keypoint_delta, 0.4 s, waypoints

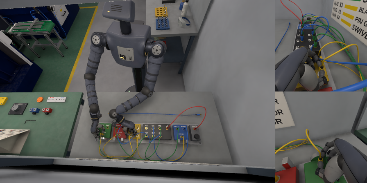R -353 982 175, 48 79 -39, -60 -3 -80, 2, tips 18 34 106, 20 57 108, 7 46 62, -10 44 56, -22 42 51. L -127 987 165, 6 75 -66, -100 3 -5, 2, tips 18 -34 107, 19 -57 109, 7 -46 62, -11 -44 55, -22 -42 50. Base. Camera 1053, -7 87 49, 100 8 0

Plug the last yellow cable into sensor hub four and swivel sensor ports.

R501503501496500493501500500t501509495i501490495m500500501r500499499l501499500 L501504500502499501493500501t500490495i502510494m500500499r500500500l500500500
